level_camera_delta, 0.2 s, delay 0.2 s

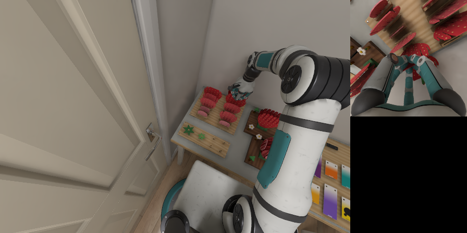R 363 695 529, -1 100 -3, 49 3 87, 10, tips 0 -11 146, 9 -2 147, 7 12 147, -7 12 147, -9 -2 147. Base. Camera 831, 0 87 50, 100 0 0

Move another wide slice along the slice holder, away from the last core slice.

R501497499500500500490t500502498i496504497m498494497r503494497l505504497
